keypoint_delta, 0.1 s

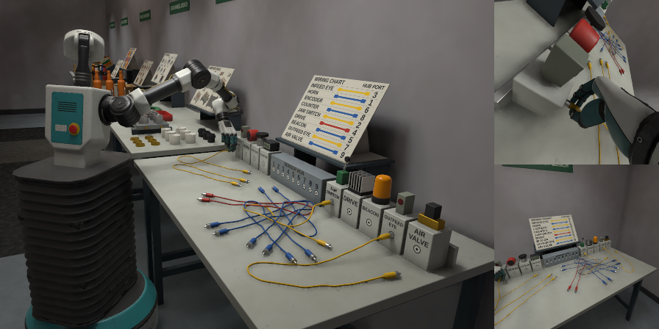R -70 468 1796, -3 100 -1, 45 1 -89, 9, tips 16 36 123, 23 60 125, 6 60 124, -10 42 56, -22 41 51. Base. Camera 522, 1 29 96, 100 -3 0

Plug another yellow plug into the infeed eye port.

R508501504505500492497500509t501516494i499491497m500492497r500500500l501499501 B500500500
